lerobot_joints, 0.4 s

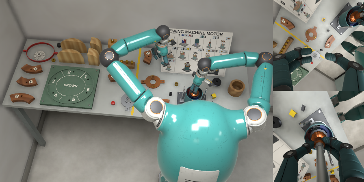R joints 107 41 -81 118 95 -80 -51, 340 -1 160, -2 3 -100, -87 49 3, 20, tips 0 -18 145, 12 18 146, -12 19 147. L joints 118 79 -81 114 -66 92 -82, 411 221 305, 1 0 -100, -79 -61 -1, 30, tips 0 24 130, 12 -23 130, -12 -23 130. Torso joints 458. Base. Camera -637 225 1668, 52 7 -85, 11 -99 -1
{"right_j1.pos": 106.9, "right_j2.pos": 40.6, "right_j3.pos": -80.5, "right_j4.pos": 118.2, "right_j5.pos": 95.3, "right_j6.pos": -79.6, "right_j7.pos": -51.1, "right_grip.pos": 16, "right_thumb_x.pos": 0.0, "right_thumb_y.pos": -18.3, "right_thumb_z.pos": 144.8, "right_index_x.pos": 11.5, "right_index_y.pos": 17.6, "right_index_z.pos": 146.0, "right_middle_x.pos": -11.5, "right_middle_y.pos": 19.3, "right_middle_z.pos": 146.6, "left_j1.pos": 118.3, "left_j2.pos": 79.1, "left_j3.pos": -81.3, "left_j4.pos": 114.3, "left_j5.pos": -66.5, "left_j6.pos": 92.1, "left_j7.pos": -81.7, "left_grip.pos": 24, "left_thumb_x.pos": 0.0, "left_thumb_y.pos": 24.3, "left_thumb_z.pos": 129.7, "left_index_x.pos": 11.5, "left_index_y.pos": -23.1, "left_index_z.pos": 130.1, "left_middle_x.pos": -11.5, "left_middle_y.pos": -23.0, "left_middle_z.pos": 130.2, "t1.pos": 457.8, "forward.pos": 0.0, "left.pos": 0.0, "turn_left.pos": 0.0}

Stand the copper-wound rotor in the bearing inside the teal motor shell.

{"right_j1.pos": 106.5, "right_j2.pos": 40.5, "right_j3.pos": -81.1, "right_j4.pos": 118.4, "right_j5.pos": 94.6, "right_j6.pos": -79.0, "right_j7.pos": -50.9, "right_grip.pos": 4, "right_thumb_x.pos": 0.0, "right_thumb_y.pos": 11.5, "right_thumb_z.pos": 129.1, "right_index_x.pos": 11.5, "right_index_y.pos": -5.4, "right_index_z.pos": 135.7, "right_middle_x.pos": -11.5, "right_middle_y.pos": -8.5, "right_middle_z.pos": 133.6, "left_j1.pos": 118.3, "left_j2.pos": 79.1, "left_j3.pos": -81.3, "left_j4.pos": 114.4, "left_j5.pos": -66.5, "left_j6.pos": 92.0, "left_j7.pos": -81.7, "left_grip.pos": 24, "left_thumb_x.pos": 0.0, "left_thumb_y.pos": 24.0, "left_thumb_z.pos": 129.7, "left_index_x.pos": 11.5, "left_index_y.pos": -23.4, "left_index_z.pos": 130.3, "left_middle_x.pos": -11.5, "left_middle_y.pos": -23.2, "left_middle_z.pos": 130.3, "t1.pos": 458.1, "forward.pos": 0.0, "left.pos": 0.0, "turn_left.pos": 0.0}
